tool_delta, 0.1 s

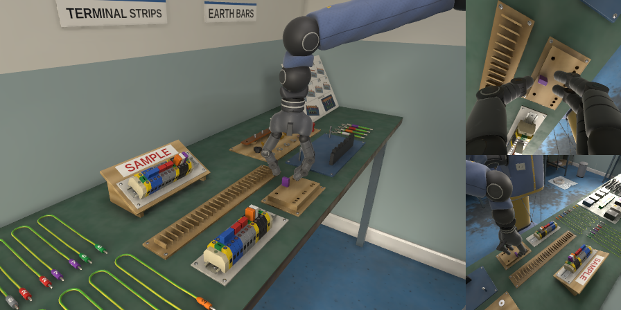R 158 409 801, 0 100 0, 97 0 -24, 37, tips 0 -30 177, 15 29 178, -15 29 178. Camera 473, 0 41 91, 100 -1 0

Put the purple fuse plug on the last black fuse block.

R500499517500500499479t500512500i500489500m500488500
